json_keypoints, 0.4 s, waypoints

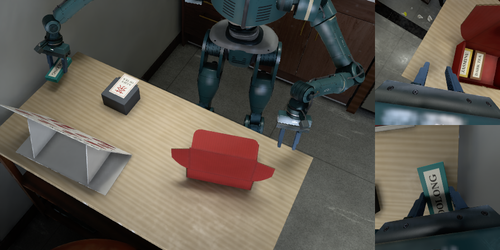R 319 -747 87, 23 -3 -97, -7 -100 1, 55. L 512 241 160, 43 0 -90, 4 -100 2, 40. Base. Camera 1303 65 1314, -56 -13 -82, -25 97 1
{"right": {"points": [291.1, -743.9, 203.8, 321.5, -709.7, 86.8, 316.4, -784.2, 87.5]}, "left": {"points": [460.5, 241.1, 268.4, 513.6, 211.4, 160.7, 511.2, 271.4, 159.7]}, "base": [0.0, 0.0, 0.000]}

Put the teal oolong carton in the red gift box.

{"right": {"points": [329.5, -613.1, 230.3, 360.0, -580.5, 113.5, 355.7, -650.5, 113.9]}, "left": {"points": [460.7, 240.9, 268.4, 513.8, 211.3, 160.7, 511.3, 271.2, 159.7]}}
